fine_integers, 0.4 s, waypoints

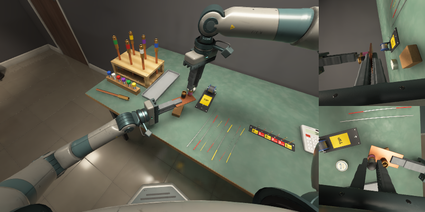R 561 -183 180, -1 2 -100, -53 85 2, 23. L 520 -120 114, 39 -92 -1, -1 1 -100, 6. Camera 132 -5 580, 62 -4 -78, -6 -100 0
56135,-18297,17995,8624,-30191,-294,2282,51986,-12042,11366,-4195,20170,-19912,562

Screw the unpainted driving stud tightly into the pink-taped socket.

56116,-18278,18146,-7243,-30468,-228,0,51954,-12030,11546,-4167,19989,-19931,1
